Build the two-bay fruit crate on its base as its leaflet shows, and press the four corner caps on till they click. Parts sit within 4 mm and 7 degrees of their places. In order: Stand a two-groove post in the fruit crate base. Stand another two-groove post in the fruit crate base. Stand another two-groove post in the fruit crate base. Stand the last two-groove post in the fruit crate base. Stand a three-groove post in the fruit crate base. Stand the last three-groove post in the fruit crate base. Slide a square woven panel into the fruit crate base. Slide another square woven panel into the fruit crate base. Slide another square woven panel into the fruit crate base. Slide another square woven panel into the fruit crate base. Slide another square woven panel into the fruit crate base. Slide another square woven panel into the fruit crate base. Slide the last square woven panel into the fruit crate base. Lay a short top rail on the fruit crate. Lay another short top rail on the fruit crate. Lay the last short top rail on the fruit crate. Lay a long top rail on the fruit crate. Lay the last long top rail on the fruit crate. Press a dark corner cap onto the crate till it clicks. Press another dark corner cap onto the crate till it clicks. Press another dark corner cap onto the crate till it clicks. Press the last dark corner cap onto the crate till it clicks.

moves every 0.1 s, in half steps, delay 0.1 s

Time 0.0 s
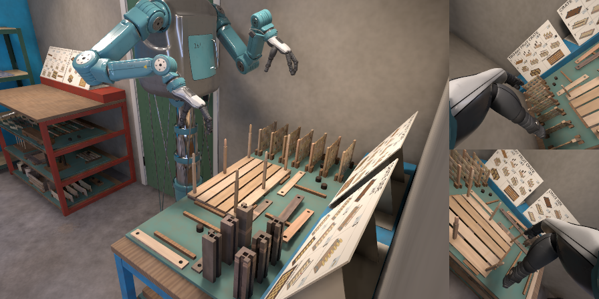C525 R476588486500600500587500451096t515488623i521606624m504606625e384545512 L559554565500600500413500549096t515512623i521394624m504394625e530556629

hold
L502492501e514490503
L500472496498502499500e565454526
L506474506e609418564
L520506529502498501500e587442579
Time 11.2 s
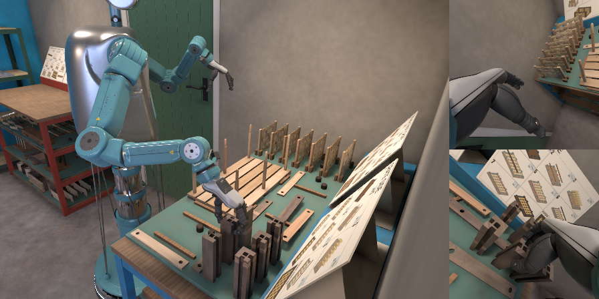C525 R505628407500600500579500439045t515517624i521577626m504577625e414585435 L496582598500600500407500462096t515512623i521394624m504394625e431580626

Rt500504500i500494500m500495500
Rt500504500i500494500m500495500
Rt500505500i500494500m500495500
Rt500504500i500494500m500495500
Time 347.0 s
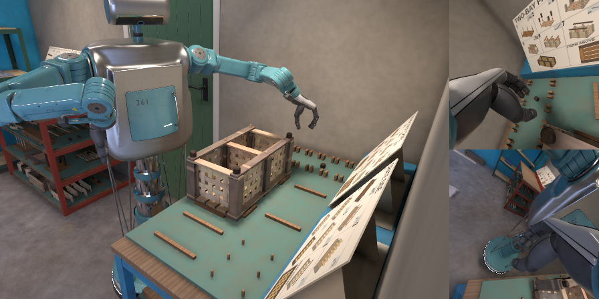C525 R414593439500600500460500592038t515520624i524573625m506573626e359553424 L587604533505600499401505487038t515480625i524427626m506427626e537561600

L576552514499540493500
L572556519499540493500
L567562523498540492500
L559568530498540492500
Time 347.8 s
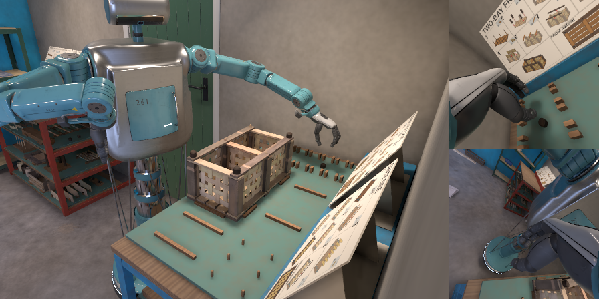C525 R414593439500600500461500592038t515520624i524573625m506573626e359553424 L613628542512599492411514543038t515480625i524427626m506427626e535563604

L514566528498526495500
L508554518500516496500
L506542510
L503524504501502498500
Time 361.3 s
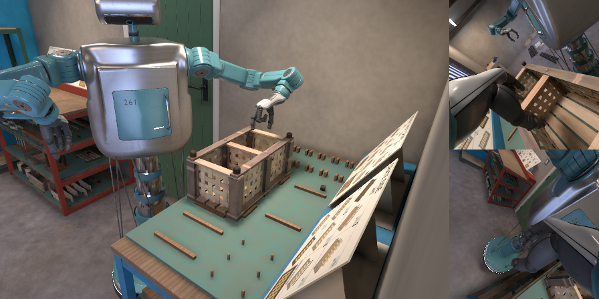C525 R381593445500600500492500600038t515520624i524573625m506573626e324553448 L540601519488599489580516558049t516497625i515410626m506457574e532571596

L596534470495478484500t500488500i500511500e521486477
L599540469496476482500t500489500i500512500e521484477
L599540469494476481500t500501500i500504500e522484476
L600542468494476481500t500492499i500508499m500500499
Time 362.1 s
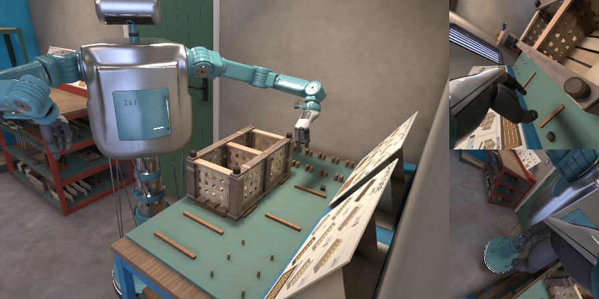C525 R381593445500600500492500600038t515520624i524573625m506573626e324553448 L581617506515597483560505580026t515482624i515426625m506457575e542565584

L583568473494474481500t500498500i500501500m500500499
L571580479494474481500i499494501m500500501
L553586483495478484500t499508502i499490502
L530584487496484486500
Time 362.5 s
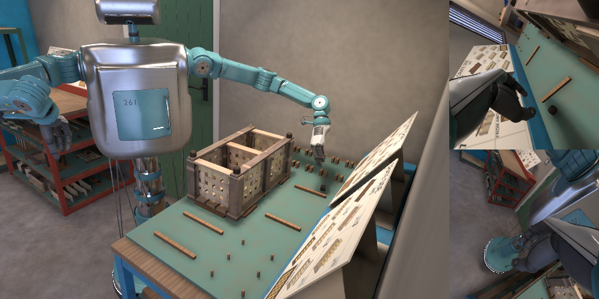C525 R381593445500600500492500600038t515520624i524573625m506573626e324553448 L597631502530594484545501589020t515477624i515429625m506456574e545565575

L515574490497488489500
L506560494t500501500
L502544496499496497500
L501524498
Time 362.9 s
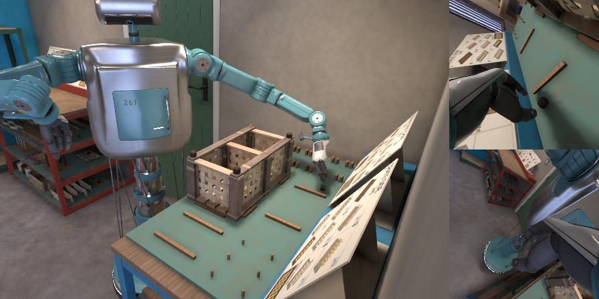C525 R381593445500600500492500600038t515520624i524573625m506573626e324553448 L601645500536592484539500592023t515479624i515427625m506456574e542576569

hold
hold
hold
L497510501
L497522501499502497500
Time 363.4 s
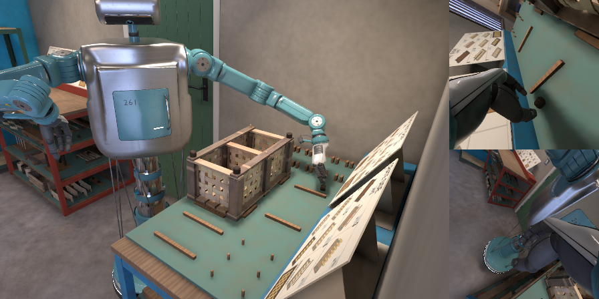C525 R381593445500600500492500600038t515520624i524573625m506573626e324553448 L601647500537592485538500592023t515480624i515427625m506456574e542578568

L498530499
L498532499t500497500i500502500
L498528499t500496500i500503500
L500524500t501491498i501509498m500500498
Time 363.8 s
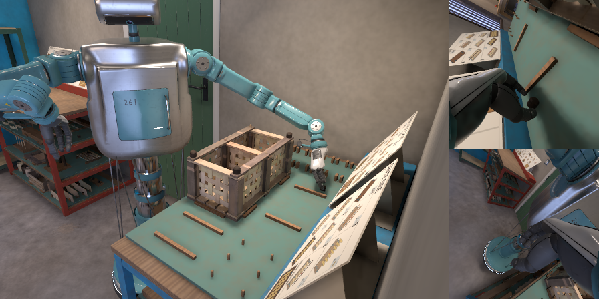C525 R381593445500600500492500600038t515520624i524573625m506573626e324553448 L601652500538591484539500592023t515479624i516427625m506456574e540582566

L500516500t500499500i500501500m500501500
L500510500i499499500m500500501
L500504500i499497501m500500501
hold
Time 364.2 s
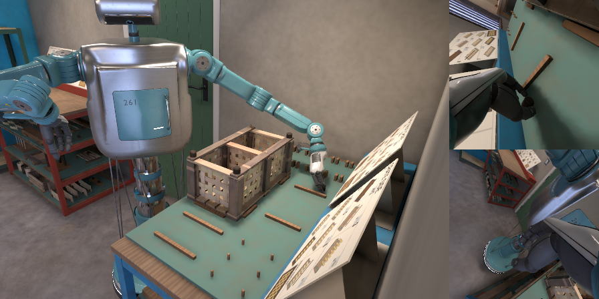C525 R381593445500600500492500600038t515520624i524573625m506573626e324553448 L601656500538591484539500592017t515475624i515430625m506457574e539584563

hold
Lt500497500i500502500
Lt500494500i500505500
Li500505500
Lt500495500i500505500
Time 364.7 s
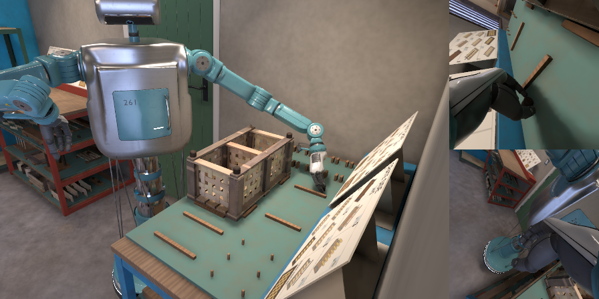C525 R381593445500600500492500600038t515520624i524573625m506573626e324553448 L600656500538591484539500592013t515472624i515432625m506457574e539584563

Lt500496500i500505500
Lt500500499i500501500
Lt500494498i501507498m500500499
Lt501487496i502514496m500500497
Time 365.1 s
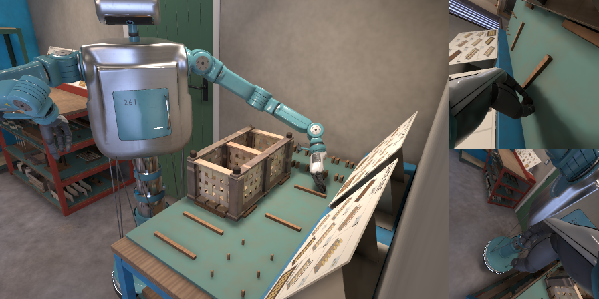C525 R381593445500600500492500600038t515520624i524573625m506573626e324553448 L600656500538591484539500592010t515471624i515435626m506457574e539584563

L500496500t501482494i502517494
L500478500m500500497e508480514
L500456500499500502500t502482494i503517494m500500497
L502430501501498507500m500500497
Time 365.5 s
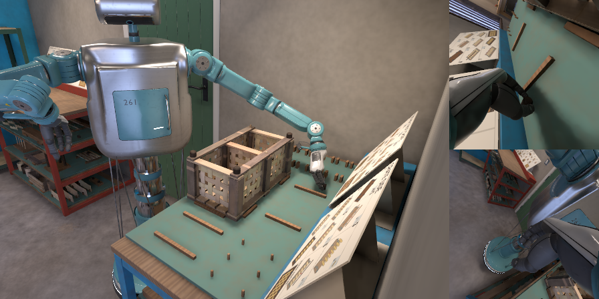C525 R381593445500600500492500600038t515520624i524573625m506573626e324553448 L600654500538591484539500592008t515469624i515437625m506456571e540583565

L503410499500494516500m500500497
L503398499500490525500
L502398501498488533500m500500497
L497402505500486537500
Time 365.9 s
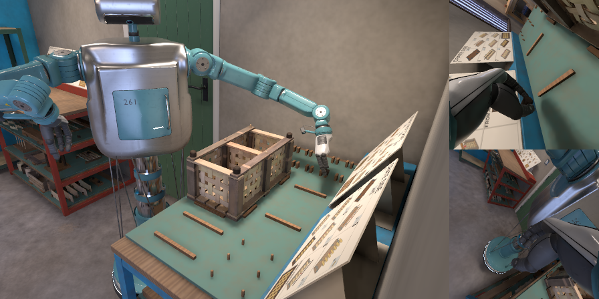C525 R381593445500600500492500600038t515520624i524573625m506573626e324553448 L600637500529595486535503594008t515469624i516437625m506456568e544572569

L492406511500486538500m500500497e517446502
L480414523500486538500e511444517
L469424531500486538500e499460531
L459440537500488534500m500499498e490492540
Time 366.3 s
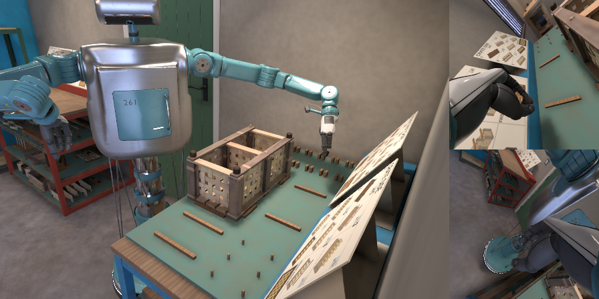C525 R381593444500600500492500600038t515520624i524573625m506573626e324553448 L597616503501599487522512597008t515469624i516437625m506456564e547561571

L455456541499488531500e481524544
L451466548501488532500e472538546
L444472556499486536500e469542549
L439476562500486537500
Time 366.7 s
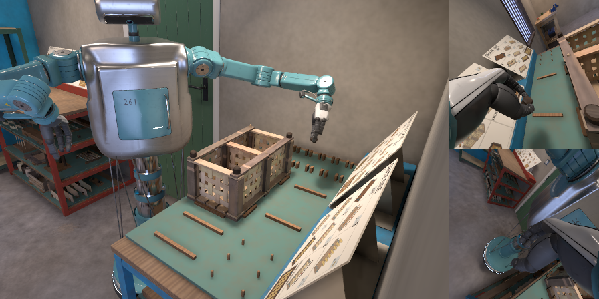C525 R381593445500600500492500600038t515520624i524573625m506573626e324553448 L586607512479597486510516598008t515469624i516437625m506455562e544563580

L435480565500486538500
L433482564500486538500
L433484564500486538500
L432486561501486539500e450524550
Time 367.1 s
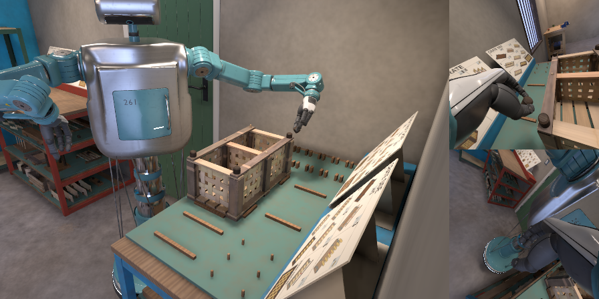C525 R381593445500600500492500600038t515520624i524573625m506573626e324553448 L572602525457588483494516598008t515469624i516437625m506455562e535571591

L432486561500486541500e449520547
L432484563499486540500e443522546
L433484564498486538500e438518546
L432486563500486538500
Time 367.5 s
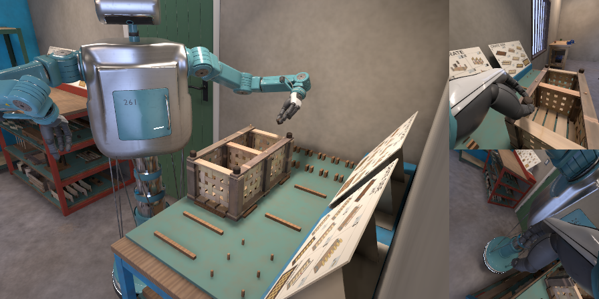C525 R381593445500600500492500600038t515520624i524573625m506573626e324553448 L557598538436573477480513597008t515469624i516437625m506455562e524576601

L432486563499486540500
L432492563500486538500
L432500563500488538500
L436512559500490534500
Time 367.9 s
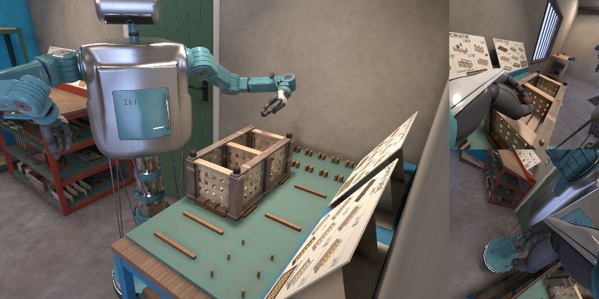C525 R381593445500600500492500600038t515520624i524573625m506573626e324553448 L543595551422554469467505594008t515469624i516437625m506455562e509579610

L446528548498492524500e440506522
L464540533500496513500
L481542517501498507500
L493532508
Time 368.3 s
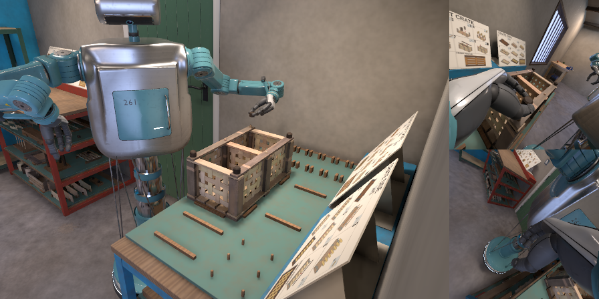C525 R381593445500600500492500600038t515520624i524573625m506573626e324553448 L533599560416542465462501592008t515469624i516437625m506455562e497581615

L499516502
hold
hold
L500500500
L500502500
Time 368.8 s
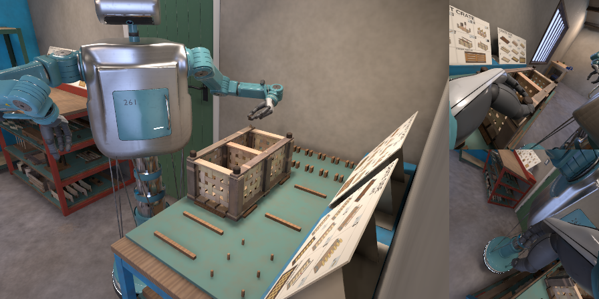C525 R381593445500600500492500600038t515520624i524573625m506573626e324553448 L532604561416541465461500592008t515469624i516437625m506455562e496582615

L498508499499500493500
L497516496501500485500
L497520496500500487500
L498520499
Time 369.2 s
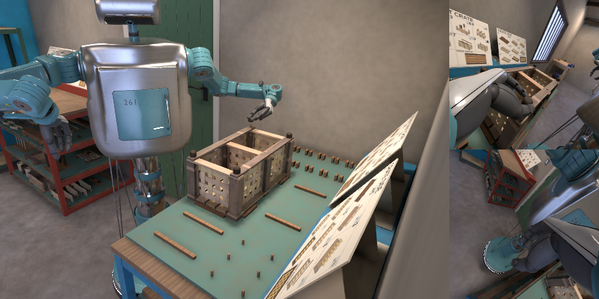C525 R381593445500600500492500600038t515520624i524573625m506573626e324553448 L532606560419546465462502592008t515469624i516437625m506455562e495583615

L500516500
L500512500
L500510500
L500512500
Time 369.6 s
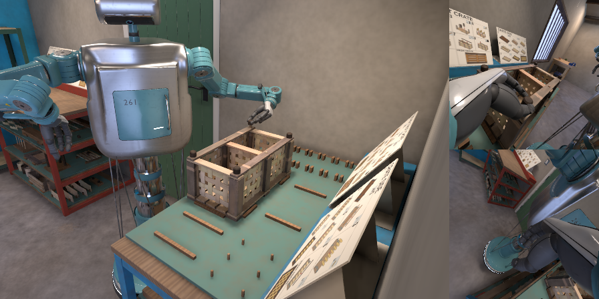C525 R381593445500600500492500600038t515520624i524573625m506573626e324553448 L532609560419547465462503592008t515469624i516437625m506455562e494584614

L500512500
L500510500
hold
L500502500t503483495
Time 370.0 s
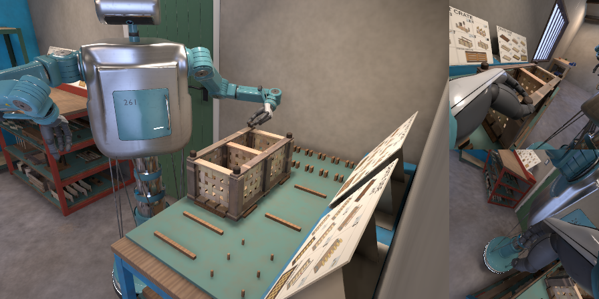C525 R381593445500600500492500600038t515520624i524573625m506573626e324553448 L532611560419547465462503592008t515469624i516437625m506455562e494585613

hold
hold
L500504500t503479493i503520493
L498506499t504468487i505530486m500500501
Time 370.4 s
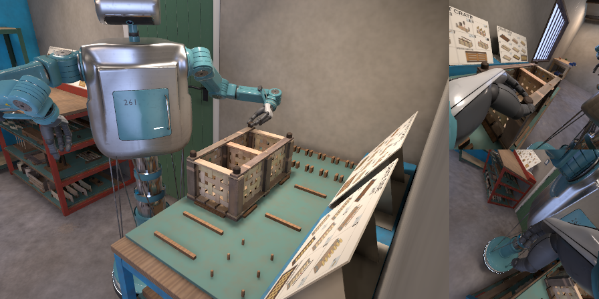C525 R381593445500600500492500600038t515520624i524573625m506573626e324553448 L532611560419547465462503592008t516469624i516437625m506455562e494585613

L498508499t504467485i506532484
L496508498t504467485i506533484
L496510498
L496510500
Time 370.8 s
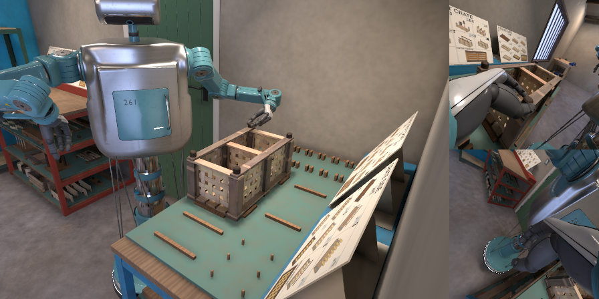C525 R381593445500600500492500600038t515520624i524573625m506573626e324553448 L532612560419547465462503592007t518468624i515437625m507455563e494586613

L496510500
Lt499467485m500500499
hold
hold
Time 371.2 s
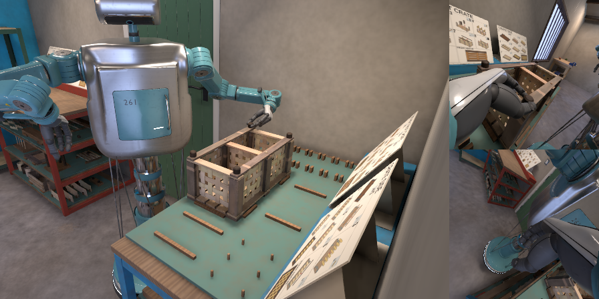C525 R381593445500600500492500600038t515520624i524573625m506573626e324553448 L532613560419547465462503592006t521468624i515437625m507455563e494586613

L498502499t498483494i503518494
L500500500500500500500t501500500i500501500m500500501
Lt502501500i500499500
Lt501501500i500499500
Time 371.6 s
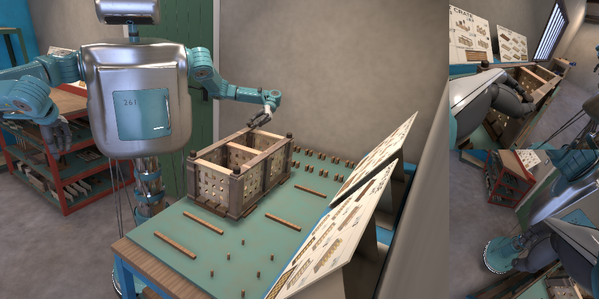C525 R381593445500600500492500600038t515520624i524573625m506573626e324553448 L532613560419547465462503592008t520469624i515436625m507455563e494586613

Lt501502500i500499500
Lt500502500i500498500
Lt498509500i500492500m500500502
Lt497508500m500501507
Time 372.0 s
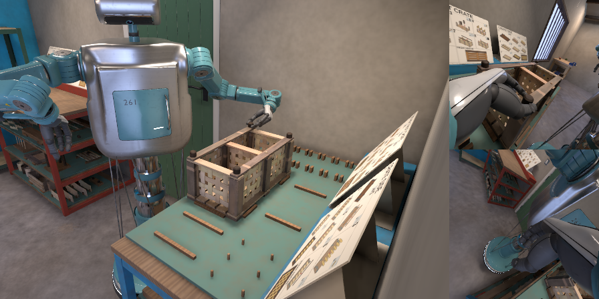C525 R381593445500600500492500600038t515520624i524573625m506573626e324553448 L532613560419547465462503592012t520471624i515433625m507455563e494586613

Lt496506500i500496500m500502508
Lm500501507
Lt498501500m500500504
L500498500t499502500i500498500m500499503
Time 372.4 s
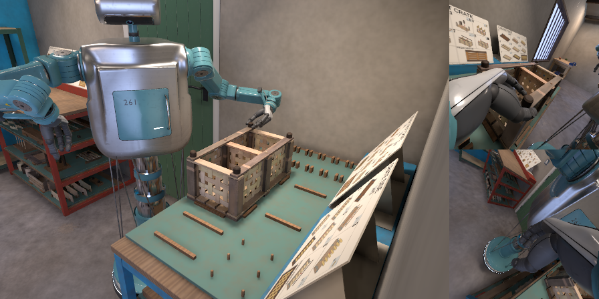C525 R381593445500600500492500600038t515520624i524573625m506573626e324553448 L532613560419547465462503592021t517478624i515427625m507457571e494586613

L500488500
L500478500
L500470500502500496500
L498468499503502490500
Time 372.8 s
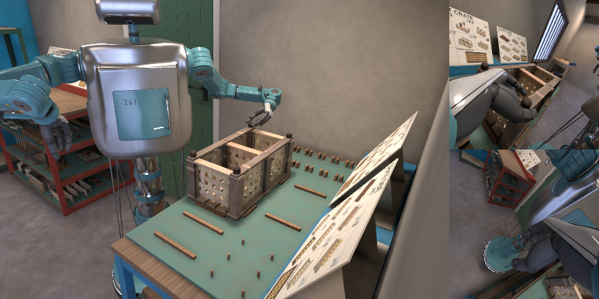C525 R381593445500600500492500600038t515520624i524573625m506573626e324553448 L532610560419547465462503592024t516480624i515426625m507456574e494585613

L498476499504506480500
L498484499506508472500
L496490498509510466500
L496490498510510465500
